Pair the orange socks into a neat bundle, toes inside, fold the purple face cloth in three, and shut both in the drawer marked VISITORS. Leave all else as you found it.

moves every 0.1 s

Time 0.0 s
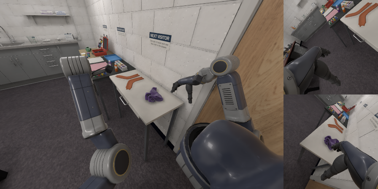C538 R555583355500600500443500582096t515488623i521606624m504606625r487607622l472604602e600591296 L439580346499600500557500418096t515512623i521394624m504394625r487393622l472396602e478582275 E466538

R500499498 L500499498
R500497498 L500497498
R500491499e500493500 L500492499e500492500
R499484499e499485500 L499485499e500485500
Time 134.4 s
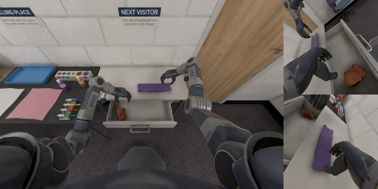C555 R552648383498600506402497521050t515515624i521579625m504579625r488580621l473582609e566600304 L469650343500600500401500483055t515487625i521418625m504417626r487419621l473417609e425623269 E500555

L528477530t500498500i500502500m500501500l500503500
L530487532t500487498i500508499m500506499
L531496533501500499500t500498500i500501500m500502500
L531501535501500498500t500492499i500505499m500504499
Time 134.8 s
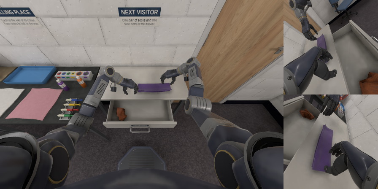C555 R552648383498600506402497521050t515515624i521579625m504579625r488580621l473582609e566601303 L482646357501600500401501483044t515481624i521423625m504421625r487420621l473418609e427615286 E500555

L532503535t500506500i500497500m500499500
L532504535t500504500
L532504535502500498500
L532504535
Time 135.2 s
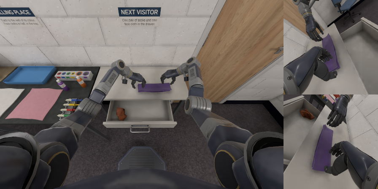C555 R552648383498600506402497521050t515515624i521579625m504579625r488580621l473582609e566601303 L496647373503600500401503484049t515485624i521421625m504421625r487420621l473418609e437605300 E500555

L529503533
L518502520501499499500
hold
hold
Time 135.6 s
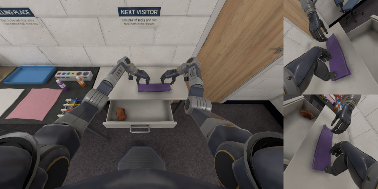C555 R552648383498600506402496521050t515515624i521579625m504579625r488580621l473582609e566601303 L503648380504600500402504483049t515485624i521421625m504421625r487420621l473418609e446596307 E500555

hold
hold
L499500499
L498500499
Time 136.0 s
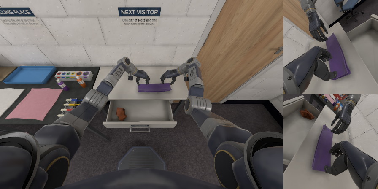C555 R552648383498600506402497521050t515515624i521579625m504579625r488580621l473582609e566601303 L502648381504600501402504483049t515485624i521421625m504421625r487420621l473418609e446596307 E500555

hold
hold
hold
R499511498 L499511497
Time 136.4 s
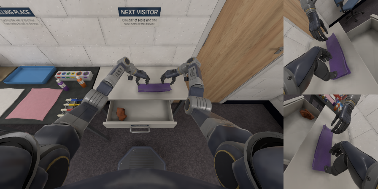C555 R552648383498600506402497521050t515515624i521579625m504579625r488580621l473582609e566601303 L502649381504600501402504483049t515485624i521421625m504421625r487420621l473418609e446596307 E500555

R499523497 L499522497
R500528497499500500500 L500527498
R500525498 L500524499
R500514498 L500514498
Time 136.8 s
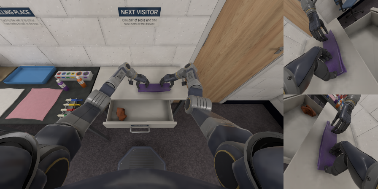C555 R552659383497600505402496521049t516515624i521579625m504579625r488580621l473582609e566600304 L502659380504600501402504483049t515485624i521421625m504421625r487420621l473418609e449597307 E500555

Lt500501500
Rt499505500i500496500m500496500r500496500l500496500 Lt500496501i500504501m500503501r500504500l500504500
R500504498i500495500m500495500r500495500l500495500 L499504499t500495501m500504501r500505500l500505500
Rt500505500l500495500 Li500505500m500505500l500505500
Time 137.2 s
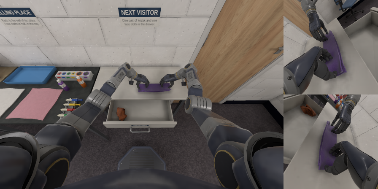C555 R552659383497600506402496521044t515518624i521577625m504577625r488576621l473578609e566600304 L503659381504600501402504483046t515484625i521423626m504423626r487424621l473422609e450597308 E500555

Rt500504500i500495500m500495500r500495500l500495500 Lt500495500i500506500m500506500r500505500l500505500
Rt500504500m500495500r500495500l500495500 Lt500495500i500506500r500505500l500505500
Ri500495500m500495500l500495500 Lt500494500i500506500m500506500r500505500l500505500
Rt500504500m500495500r500496500l500495500 Li500507499m500506499r500505500l500505500
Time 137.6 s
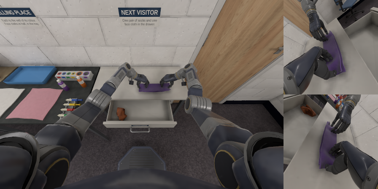C555 R552659383497600506402496521040t515521624i521576626m504575626r488571621l472572609e566600304 L503659381504600501402504483039t515480625i521427626m504426626r487430621l473428609e450596308 E500555

Ri500495500m500494500r500496500l500495500 Lt500494499i500508499m500506499r500505500l500505500
Rt500504501i500494500m500499500r500496500l500495500 Lt501493499m500506499r500505500l500505500
Rt500504500r500496500l500495500 Li500506500m500505500r500505500l500505500
Rt500505500i500496499r500495500l500495500 Li500506500m500505500r500505500l500505500
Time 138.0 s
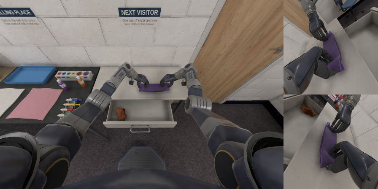C555 R552659383497600506402496521036t515524625i521575626m504575626r488567621l472566609e566600304 L503659381504600501402504483030t515476624i521431626m504431625r487435622l472434609e450596308 E500555

Rt500506499i500498499l500495500 Lt500496500i500506500m500505500r500505500l500505500
Rr500495500l500495500 Lt500496500i500508499m500506499r500505500l500505500
Rt501505500i500499500r500495500l500495500 Lt500496500i500508499m500506499r500505500l500505500
Ri500499500r500495500l500495500 Lt500495500i500508499m500506499r500505500l500505500
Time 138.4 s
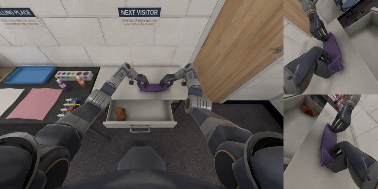C555 R552659383497600506402496521032t515529624i521577625m504575626r488562622l472560609e566600304 L503659381504600501402504483023t514473624i521436626m504434626r487440622l472440609e450596308 E500555

Rr500495500l500495500 Lt501495500i500503499m500506500r500506500l500505500
Rt500504500i500499500r500494500l500495500 Lt501494500m500506500r500506500l500505500
Rt500505500i500499500r500494500l500495500 Lt501494500m500507499r500506500l500505500
Rt500505500r500494499l500495500 Lt500493500m501502499r500507499l500506500
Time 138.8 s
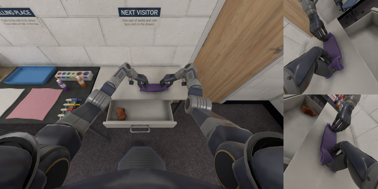C555 R552659383497600506402496521029t515533625i521577626m504576626r488556622l472553609e566600304 L503659381504600501402505483017t515469625i521436626m503437627r487446623l472447609e450596308 E500555

Rt500505500r500493499l501495500 Lt500493500r500507499
Rt501506500i500499500r500493499 Lt500492499l501503500
Rt501506500 Lt501487496i499508498m500507498r501496499l501493500
Rt501507499r500495500 Lt503476491i499514496m500511497
